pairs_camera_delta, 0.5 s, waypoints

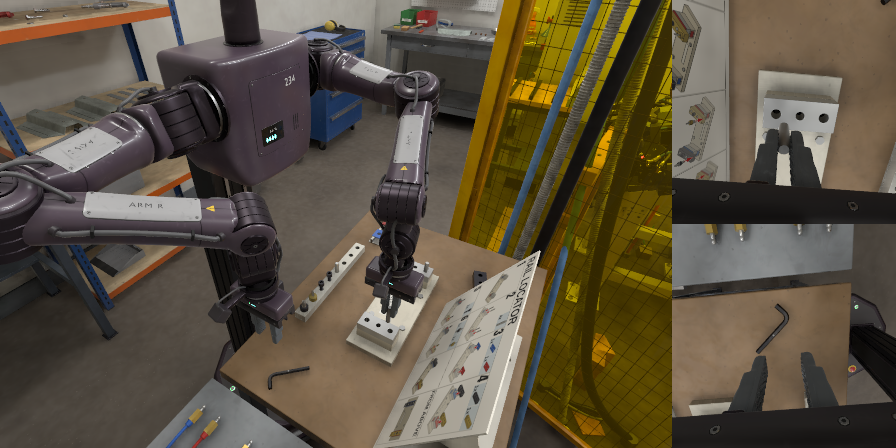R -133 213 731, 1 79 62, -85 -32 42, 32. L 119 190 819, 0 79 61, -85 -32 41, 10. Base. Camera 772, 0 -79 -61

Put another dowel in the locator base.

R: position x=+0 y=-1 z=+0 | L: position x=+5 y=+16 z=-2 rotation rx=-0.3 ry=+0.1 rz=-0.2 grip=-10 | base forward=+0 left=+0 turn_left=+0.0
